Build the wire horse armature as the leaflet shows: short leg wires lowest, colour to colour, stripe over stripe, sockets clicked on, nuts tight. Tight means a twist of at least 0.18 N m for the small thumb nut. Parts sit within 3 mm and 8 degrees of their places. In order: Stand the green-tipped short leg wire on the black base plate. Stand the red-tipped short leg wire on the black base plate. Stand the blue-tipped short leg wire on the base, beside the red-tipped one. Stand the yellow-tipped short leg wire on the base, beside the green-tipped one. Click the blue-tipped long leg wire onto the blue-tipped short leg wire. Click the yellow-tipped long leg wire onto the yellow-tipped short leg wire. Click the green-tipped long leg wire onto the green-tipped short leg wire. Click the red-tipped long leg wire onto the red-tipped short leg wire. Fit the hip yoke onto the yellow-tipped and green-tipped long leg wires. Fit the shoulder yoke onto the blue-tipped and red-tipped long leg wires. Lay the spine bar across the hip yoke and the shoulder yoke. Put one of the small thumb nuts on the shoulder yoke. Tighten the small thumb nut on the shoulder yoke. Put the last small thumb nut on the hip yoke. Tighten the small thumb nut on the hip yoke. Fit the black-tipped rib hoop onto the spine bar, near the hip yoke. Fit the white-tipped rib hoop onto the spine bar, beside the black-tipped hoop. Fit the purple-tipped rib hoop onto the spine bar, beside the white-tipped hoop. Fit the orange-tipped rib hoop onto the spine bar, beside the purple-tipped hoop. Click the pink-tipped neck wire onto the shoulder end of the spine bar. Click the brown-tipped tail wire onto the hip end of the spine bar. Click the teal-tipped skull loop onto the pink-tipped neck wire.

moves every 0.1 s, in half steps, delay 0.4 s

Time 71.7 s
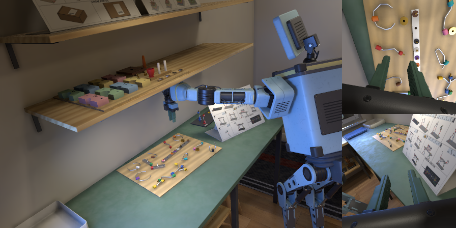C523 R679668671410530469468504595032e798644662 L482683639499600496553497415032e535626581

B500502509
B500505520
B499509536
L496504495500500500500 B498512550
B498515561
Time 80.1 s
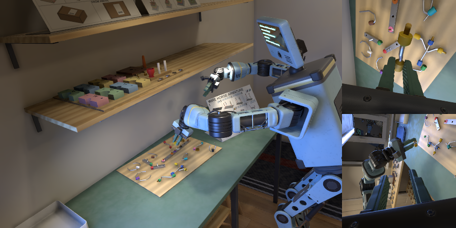C523 R538642635447529421487590542036e645624682 L485687572455588516568545442015e538625493

R483512480483514470500 L558446577531500503500
R485510481484514471500 L557446575529498504500e494490528
R487510485487514475500 L552454566527498504500e495486532
R490508485489512480500 L543460555521500503500
R493508488493508485500 L531472537514500501500
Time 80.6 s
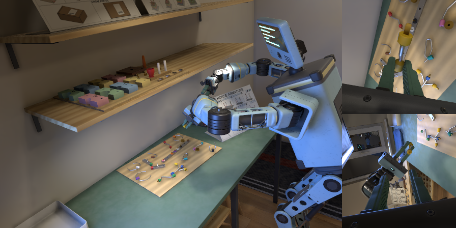C523 R534645629445532423517595528036e642622679 L502671595451577541566564460015e538622496

R494506492494504489500 L522482526511500501500
L510490515
R500500500499500498500
hold
hold
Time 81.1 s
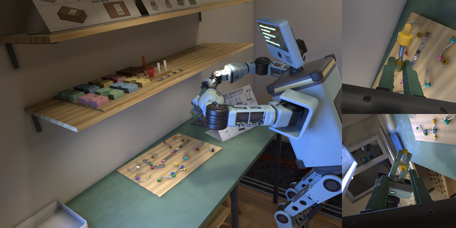C523 R531647626444535425537592515036e639619676 L513660610448566555564572474015e536620503

hold
B499498506
B498494517
R502500499 B496490529
B494486541
B493482551
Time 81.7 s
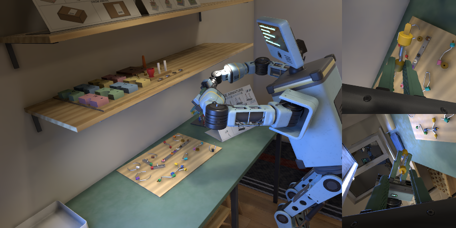C523 R531647625444535425539591514036e638619675 L514660611448565556564573475015e536620504

B492478560
B491476567
B490474573
B490473577
B491473578
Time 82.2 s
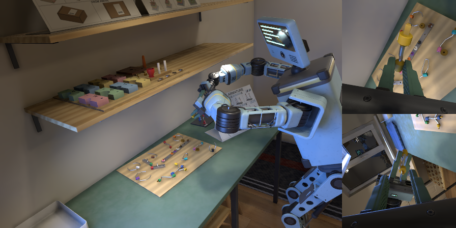C523 R529647611454535419537591519036e630619674 L514660596442565549567573483015e549620492

L500500500 B491473578
B491474575
B491475571
B491477564
B492480557
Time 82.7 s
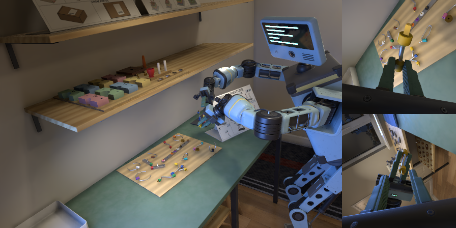C523 R531647584475535410531591527036e612619668 L521660565432565534569573500015e584620471

B494484547
B495488537
B497492525
B498495513
hold
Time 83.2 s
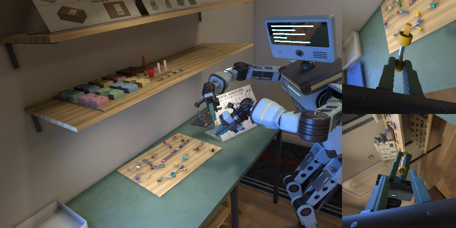C523 R542647554501535406522591535036e597619659 L537659533425565513566573519015e620620460

hold
hold
hold
hold
R502502499
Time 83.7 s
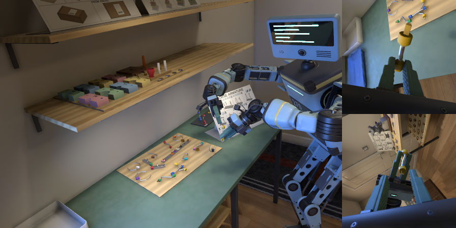C523 R546647546508535407519591536036e593619655 L543660524424565507564573524015e632620459

R505510488499500496500
R510518474498498491500
R511520463498498491500
R508520460501500494500
R506514466500500497500
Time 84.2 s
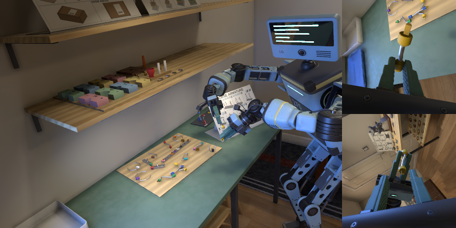C523 R546647546508535407520591536036e593619655 L543660524424565507564573524015e631620459

R504510476
R501504489
hold
hold
R500500500
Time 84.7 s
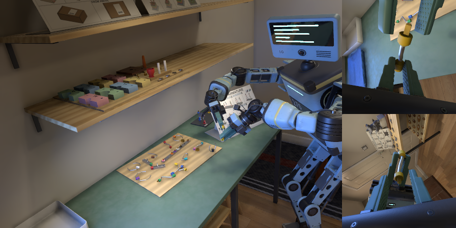C523 R549652537511534407524590536036e592623648 L543660524424565507564573524015e631620459

R500500500500500500464
hold
hold
hold
hold
hold
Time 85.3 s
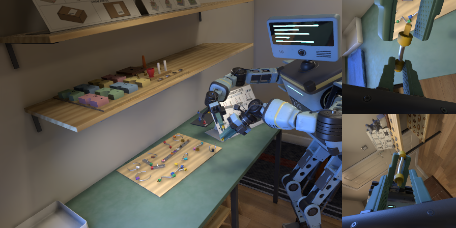C523 R549652536511534407524590536029e592624646 L543660524424565507564573524015e631620459

hold
hold
L500500500500500500517
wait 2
R500500500
L510492500
L529476497
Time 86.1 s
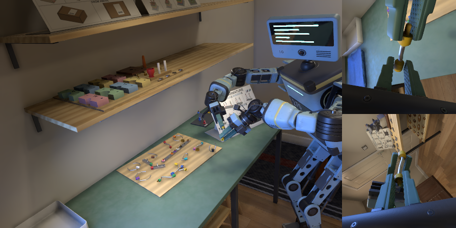C523 R549652536511534407524590536015e592624646 L543660524424565507564573524026e631620459

R496498511501500504500 L538482477498500494500
R485496533502498512500 L535514445496502483500
R474496560501496520500 L525546423497504474500
R464494582500494528500 L511564416497504471500
R460492596500492531500 L503570415496504470500
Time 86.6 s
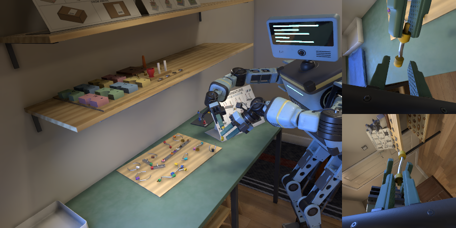C523 R549652536511534407524590536015e592624646 L547657524424565507564573524032e633619458

R458492600501492533500 L501572416494506471500e515510490
R459492598501494533500 L501570416494506471500
R459492598502494534500e508500550 L501570416494504471500
R462494599502492534500e511494545 L501570416494504471500
R465498602504492533500e510500544 L501572416494504471500
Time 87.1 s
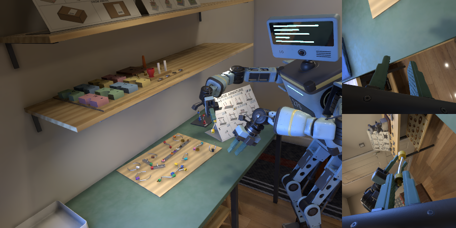C523 R540651555507536407501593537015e593623658 L552671503443582507581555519032e643623451

R469500604505492532500e515504547 L503572415494504471500
R476504603507490533500e513504544 L503570415496504473500
R483506605508490535500 L503568415496504473500
R487512607511492532500 L503570415494504471500
R493514604513492531500 L500562425494504474500
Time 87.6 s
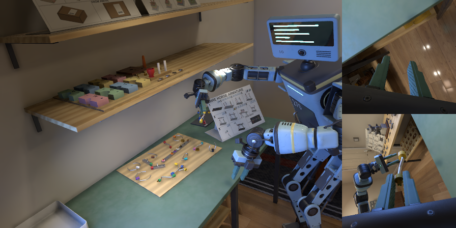C523 R530649582501540408470588538015e595623671 L552690480467594505594532513032e642626451

R496518605514490533500 L501554435495504478500
R500520607515490531500 L502542449494502484500
R502520607516490529500 L501528463495502488500
R505522607517488527500e526496541 L501516476
R506524604520488525500e524496535 L500506490499500498500
